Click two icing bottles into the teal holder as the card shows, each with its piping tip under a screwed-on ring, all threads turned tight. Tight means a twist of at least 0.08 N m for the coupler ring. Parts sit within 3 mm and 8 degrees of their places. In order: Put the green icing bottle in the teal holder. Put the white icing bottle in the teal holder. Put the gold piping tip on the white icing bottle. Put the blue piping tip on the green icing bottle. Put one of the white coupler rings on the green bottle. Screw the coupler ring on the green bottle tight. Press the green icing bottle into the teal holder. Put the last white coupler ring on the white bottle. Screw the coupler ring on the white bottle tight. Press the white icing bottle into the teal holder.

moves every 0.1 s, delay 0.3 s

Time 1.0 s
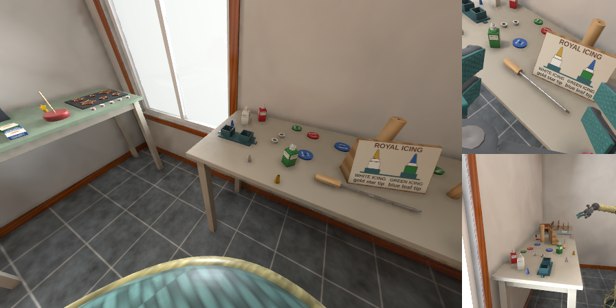C539 R623546281488545588599510508112e642541112

hold
B499500504
B497500515
B494500529
R499500502 B492500543
B490499555
R499500502 B488499564
B486499569
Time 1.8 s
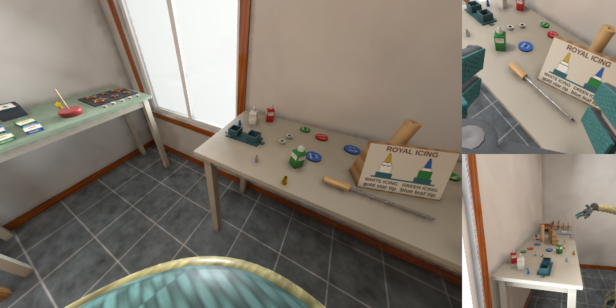C539 R623546281488545588599510508112e641541110

B486499573
B486499573
B486499569
B487499563
B490499554
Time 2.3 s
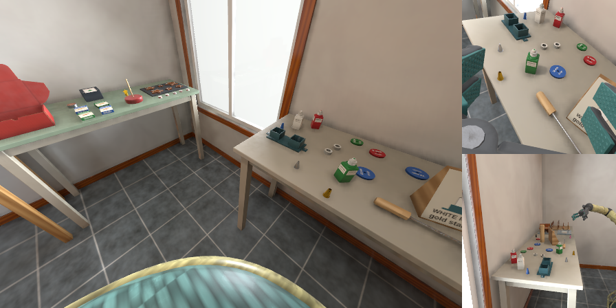C539 R623546281488545588599510508112e640541109

B492500543
B494500529
B497500515
R500499498
hold
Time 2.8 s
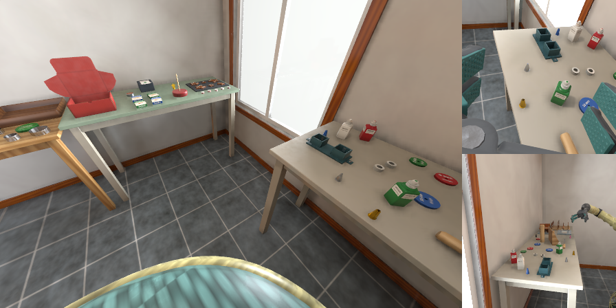C539 R623546281488546588599510508112e641541111

hold
hold
R499500501
hold
hold
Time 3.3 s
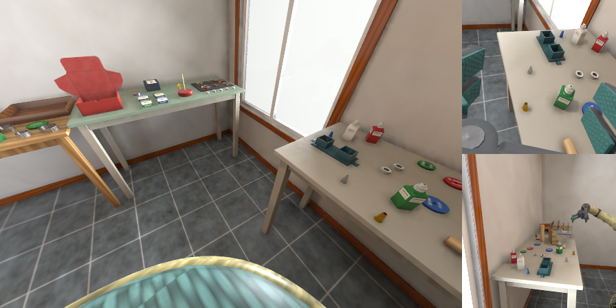C539 R623546281488545588599510508112e642541112

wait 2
R500501501
R502502503498501500500
R505504505496501500500
R507507508495502499500e505493511
R509510510494502499500e508494516
R511511511492503499500e508490518
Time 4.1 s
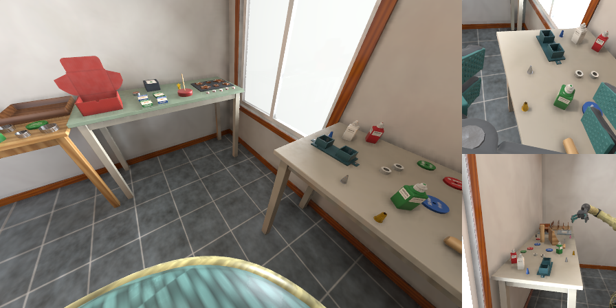C539 R623546281489546588599510507112e642540113

R512512513491503499500e509488521
R513514516490504499500e510486525
R514517518490504499500e511487528
R514518519489504498500e513489531
R514517519489505498500e513490534
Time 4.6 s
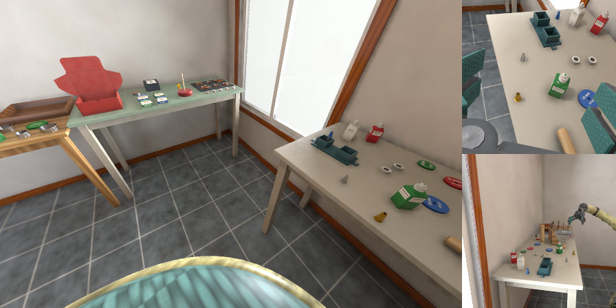C539 R629551286493557582600509502112e646535121

R513518521489505499500e513491536
R512519522490505499500e513494537
R511519521490505498500e513497537
R510518521491505498500e513500537
R508518521492505499500e512502536
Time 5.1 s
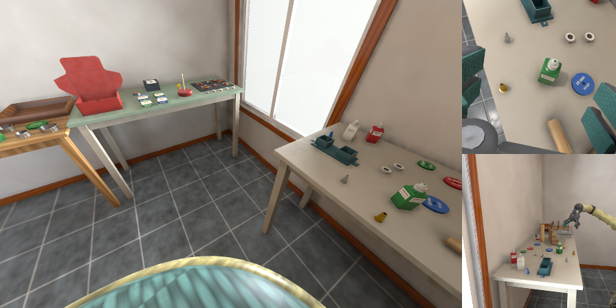C539 R636561297500572569599507493112e653530138

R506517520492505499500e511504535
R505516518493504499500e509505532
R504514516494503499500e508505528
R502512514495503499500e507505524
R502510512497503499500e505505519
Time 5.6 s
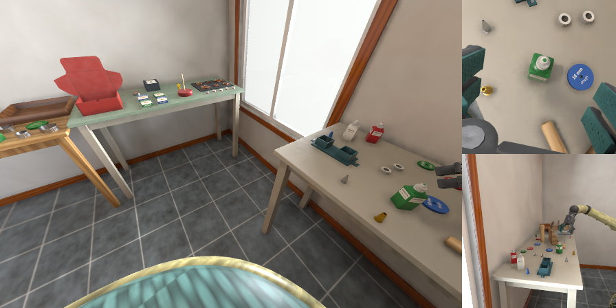C539 R642571308507583555598503483112e660530157

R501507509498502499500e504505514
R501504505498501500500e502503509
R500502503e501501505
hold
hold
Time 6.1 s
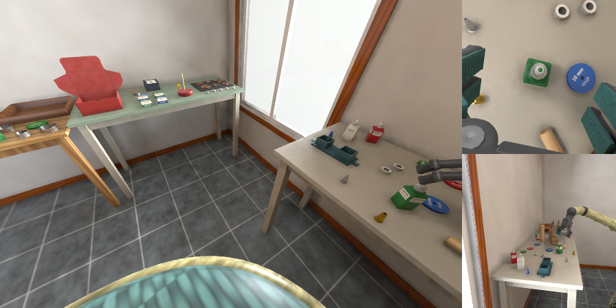C539 R643577315511587548597500478112e663533169

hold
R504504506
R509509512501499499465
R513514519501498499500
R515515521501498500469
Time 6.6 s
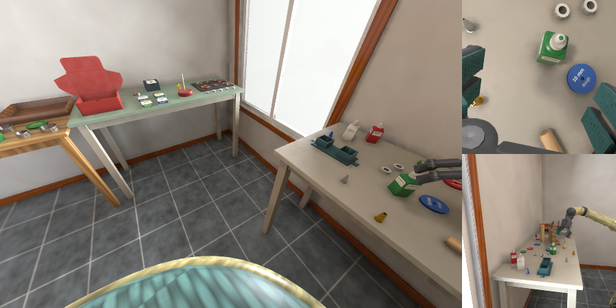C539 R643578315510588547597500478112e663533171

R512512517501498500500
R508507512
R504502505
hold
hold
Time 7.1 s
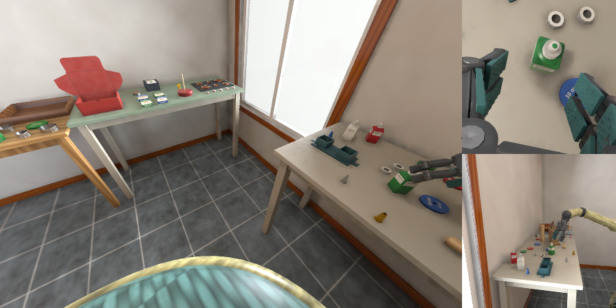C539 R650584324509587548598500480076e665536177

hold
hold
hold
R499499501
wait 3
R503503508500501499496
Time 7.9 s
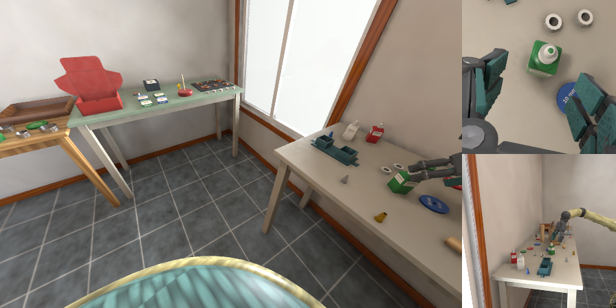C539 R651585326509587549598500481076e665536178

R506508516500502499488
R506520519500502500500
R505529516500503500500e504512517
R504528512
R502521510
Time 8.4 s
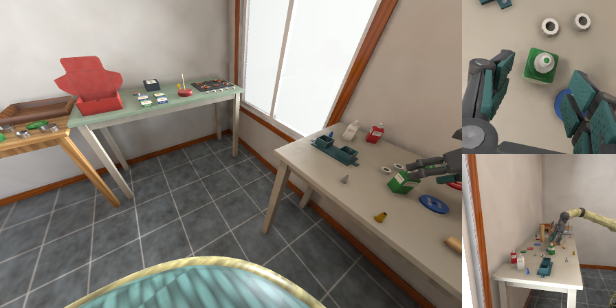C539 R653587330511587548598499479064e665536182

R501513508
R500508505500500500497
R500505503
hold
hold
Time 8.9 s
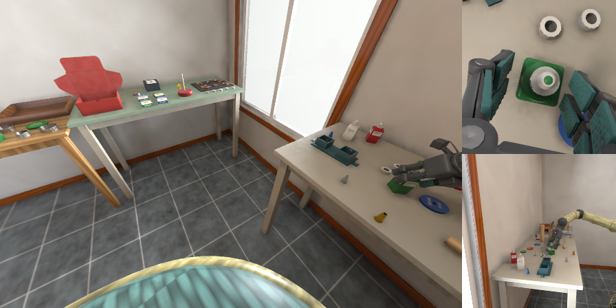C539 R654599336512587548597500477064e667541189

R500499500500500500473
R500499500
hold
hold
hold
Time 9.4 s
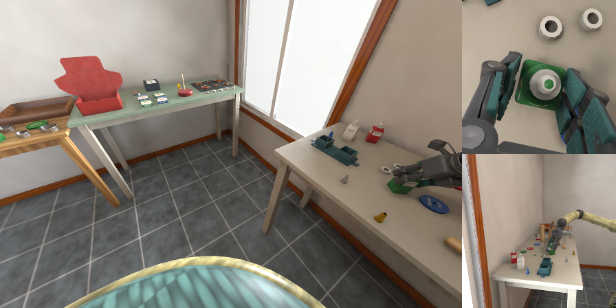C539 R655600336512587548597500477043e667541190

R499500500501500500491
hold
R499500500500500500500
hold
R499498501
R498490503
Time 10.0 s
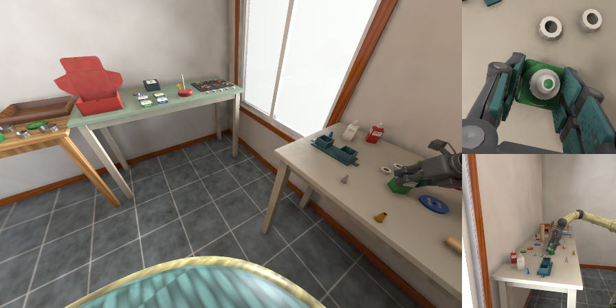C539 R654600336512587549597500477042e667541189

R494480507500501500500
R486472516500505500500
R478470525500509500500
R475474529500514499500
R476480529500518499500e486477541
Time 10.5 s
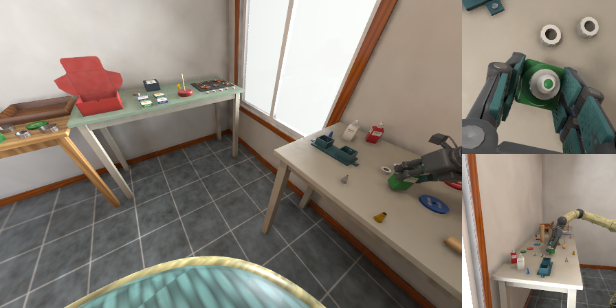C539 R653595338512587548597500475042e666539191

R477484528501519500500e484479542
R477487527501519500500e482479542
R477487527500519499500
R476488528500519500500
R475490528501519500500
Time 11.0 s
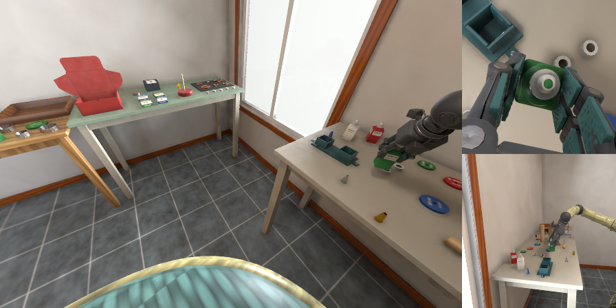C539 R640584353526587542586500448042e659526211

R475491529501519499500
R475493530500518499500
R475497529500515500500
R482504521501509500500
R490507511
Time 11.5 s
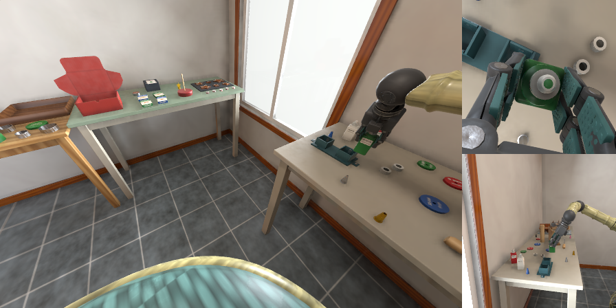C539 R628578369539587531562500422042e647516235

R497505504
R499501501500500500500
hold
hold
R507502503
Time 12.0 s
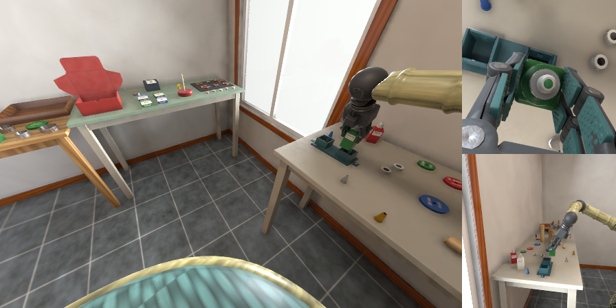C539 R621581377543587526552500415042e638514249

R514504508
R519509511
R519512510500501500500
R513514506
R506515503
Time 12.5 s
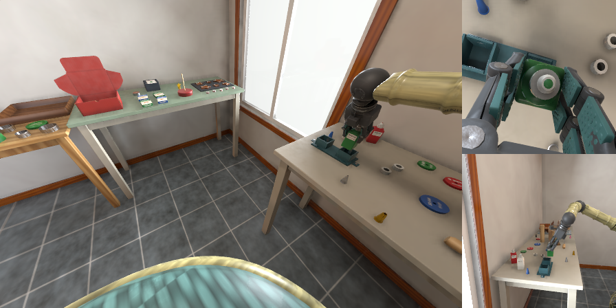C539 R625582379542587526552500415042e638516250

R501517501
R500517500
R499516500
R499513500e503509503
R499507500
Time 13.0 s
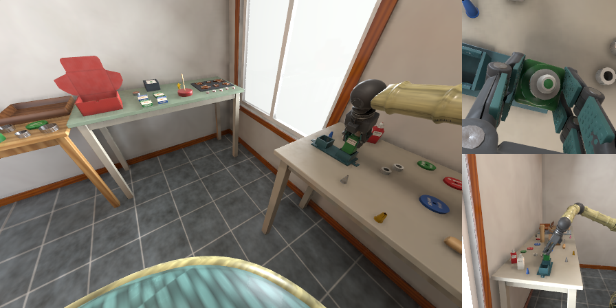C539 R630591381543587525552500414043e640521253

hold
hold
hold
R499504500
R499510500
R500513500
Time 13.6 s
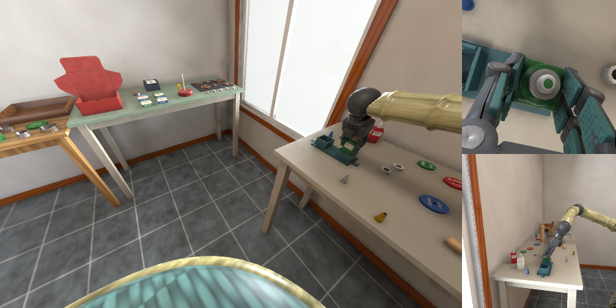C539 R630595381543587525551500414043e641524253

R501511501
R501512502
R501515502
R502516502
R501515502
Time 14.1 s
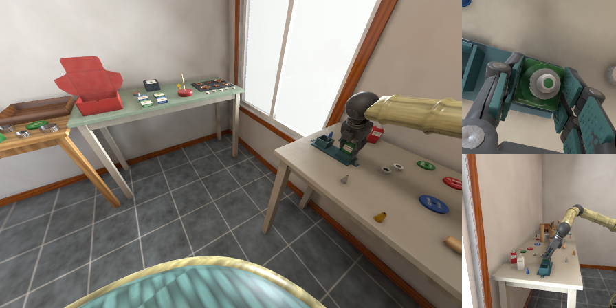C539 R630599382543587525551500414044e641525254

R500509501
R498503500499500500517
R498502500
hold
hold
hold
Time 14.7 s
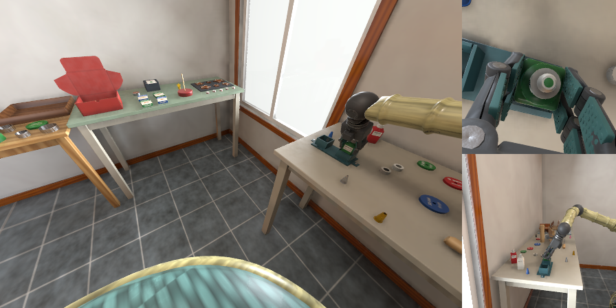C539 R630599381543587525551499414048e641525254

hold
R500488500
R500476501
R503463507
R508460515500499500503
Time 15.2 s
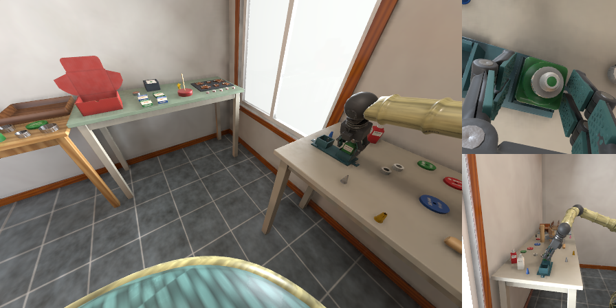C539 R630599381543587525551499414061e641525254

R517467529501497499500
R524480541502494498508
R527492548503491497500
R527498549503490497504
R526502545503491497500
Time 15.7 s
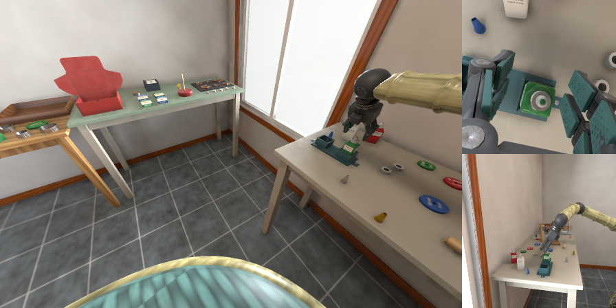C539 R634582388543587526553499415064e637520257

R523505540503493497500
R516509528502496497500
R509509517502498498500
R504505507
hold
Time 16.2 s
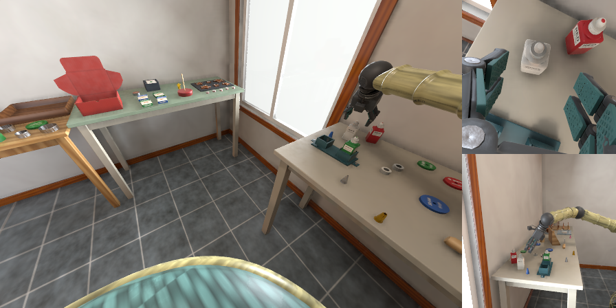C539 R648581412541584535565500424075e630530271

hold
hold
R502509500500499500497
R504518501500498500489
R508528504500498500500
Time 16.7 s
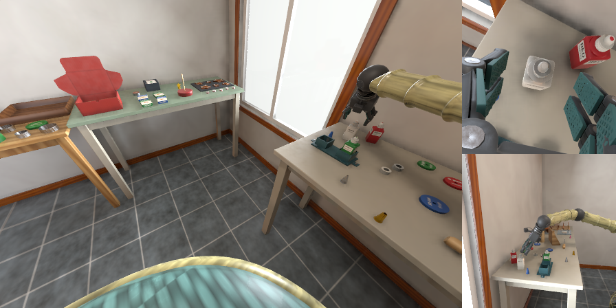C539 R650583417542583537567500425076e628534274

R510530507500498500500
R509526507500498500500
R507518506
R505511505
R504508504500500500497
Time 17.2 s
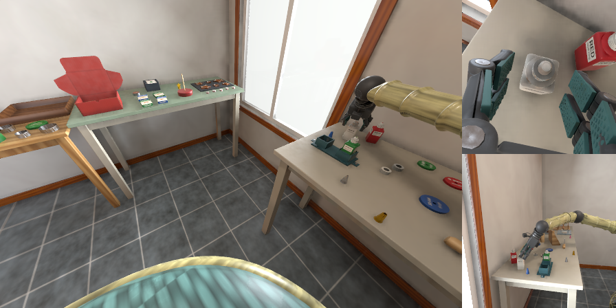C539 R653594418541583538569500427064e630540276

hold
hold
R499499500500500500475
hold
hold
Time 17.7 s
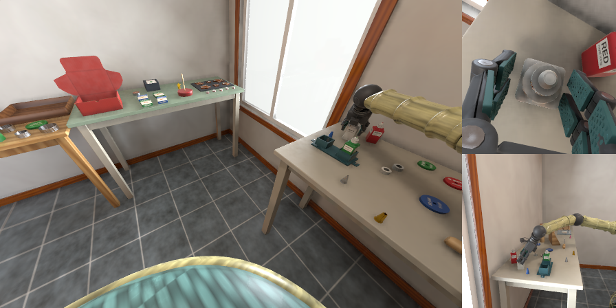C539 R656600421540583539569500428061e629544278

hold
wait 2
R497491499500500500492
R492481497
R481472491500501500500
R468469486500503500500
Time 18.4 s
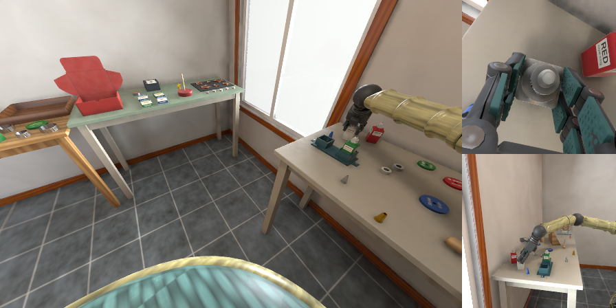C539 R656600421540583539569500428042e629544278

R460472483500505500500
R456476481500507500500
R454481480500508500500
R453483480500508500500e492478495
R452486480499508501500
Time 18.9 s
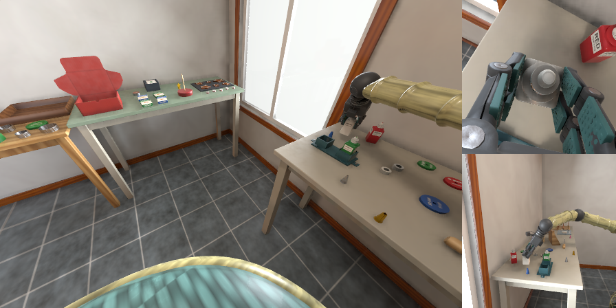C539 R644587416542583537567500425042e629533274

R452489480499507501500
R455492481500506500500
R461497483500505500500
R474504489
R486509495499502501500
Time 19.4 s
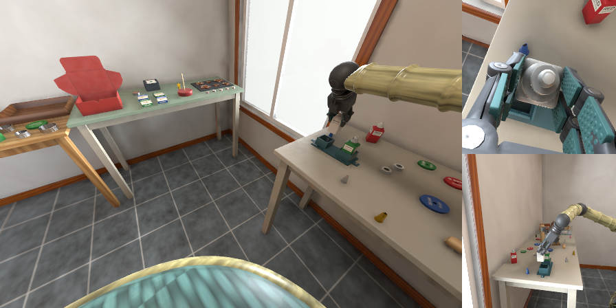C539 R619579405546583531556500417042e624520271

R495507498
R498502499500500500500
hold
hold
R507501504
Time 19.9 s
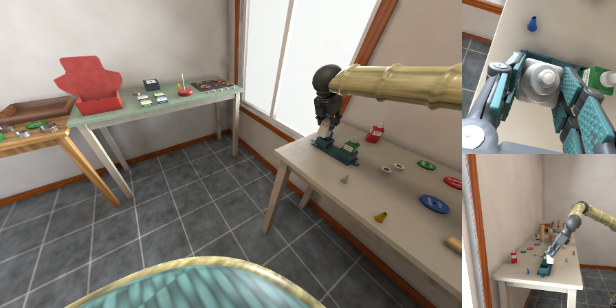C539 R607581400548583528551500414042e622517271

R514503509
R518506511499500500500
R518510511
R512512508
R506514503
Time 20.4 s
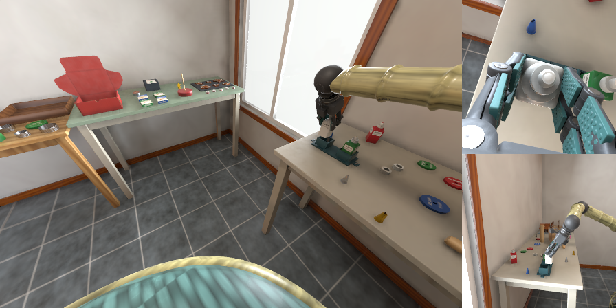C539 R610581401548583529551500414042e622518272

R502516500
R501517500
R500516500
R499513500
R499506499
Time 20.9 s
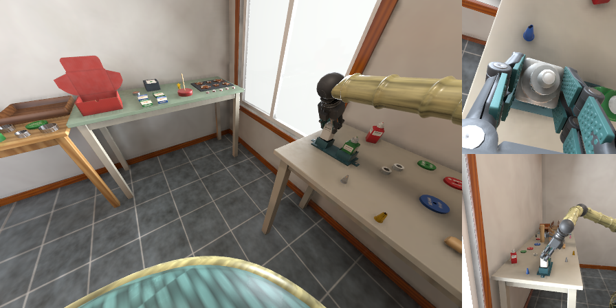C539 R615589405548583528552499414043e623523274

hold
hold
hold
R499505500
R499510500
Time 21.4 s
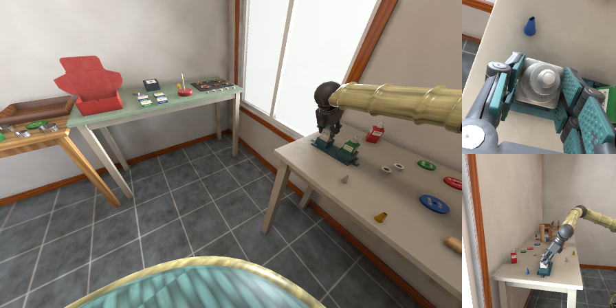C539 R615594405548583528551499414043e623526275

R500512500
R501511501
R502512501
R503515502
R503516502
R502514502
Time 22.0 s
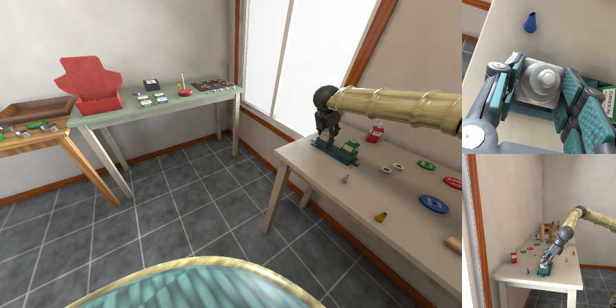C539 R616597405548583528551499414044e624527276

R500508501
R498502500499500500517
R498501500
hold
hold
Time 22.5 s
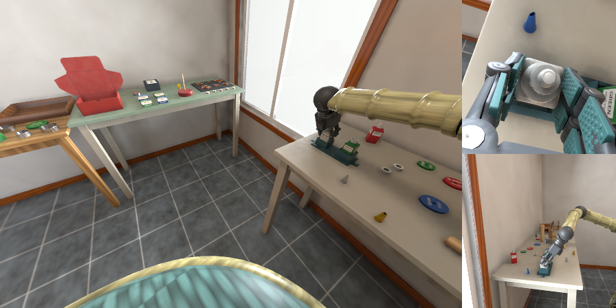C539 R616598405548583528551499414044e624527276

hold
hold
R500488500
R500476499
R500462494
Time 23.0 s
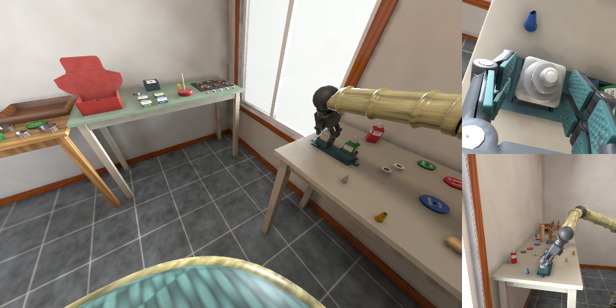C539 R615598405548583528551499414061e623527276

R500456486
R500462470500497501500
R500476455499495501497
R502491446498493502500
R501500444498492502500e534493451
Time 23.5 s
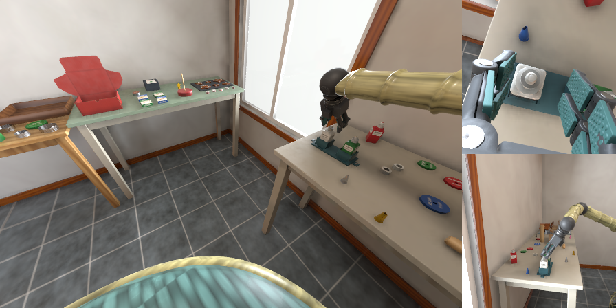C539 R615581400548583528552499415061e623520271

R500507444498492502500
R500510444498492502500
R500513444498492502500
R501514444497491503496
R501514445497491503500
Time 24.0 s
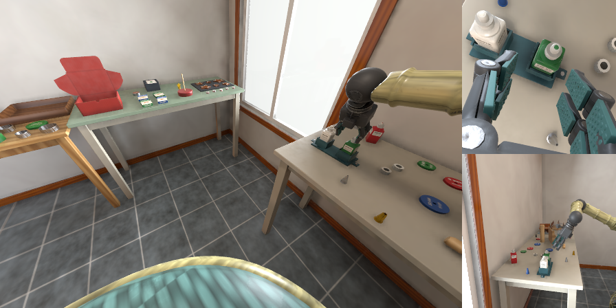C539 R615579372542584533563499423058e639513246

R501514445497491502495
R500514445497492502500
R500514444498492503500e519514447
R500515444498492503500e518517446
R501516445498492502500e515517446
